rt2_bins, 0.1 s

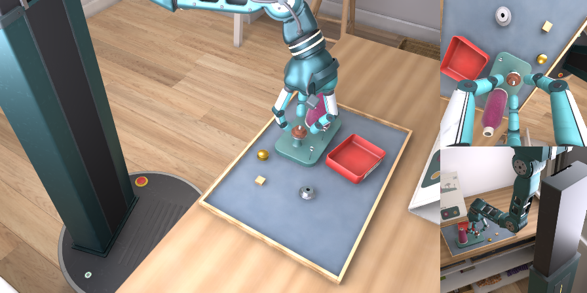R 460 5 856, 0 0 -100, -93 36 0, 42, tips 0 -30 153, 25 15 152, -25 15 152. Base. Camera 473 -587 1368, -21 67 -72, 96 29 -1

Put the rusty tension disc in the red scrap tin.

0 128 128 126 128 128 128 199 128 128 128 128 128 128 128 128 128 128 128 128
